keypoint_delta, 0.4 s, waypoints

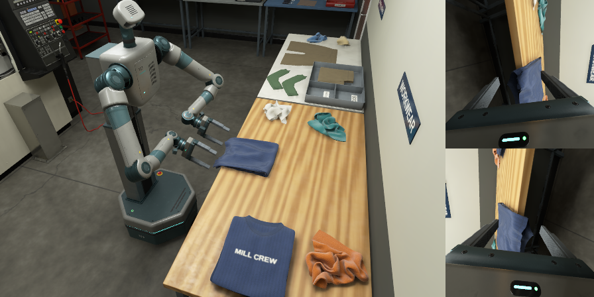R -87 1108 1253, 88 37 -30, -35 93 12, 116. L -13 1108 1469, 88 37 -30, 35 -93 -12, 116. Base. Camera 1941, -1 63 77, 100 2 0

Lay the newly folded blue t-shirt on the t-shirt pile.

R527513491501496500497504501 L525513492500500500499500500 B500500500
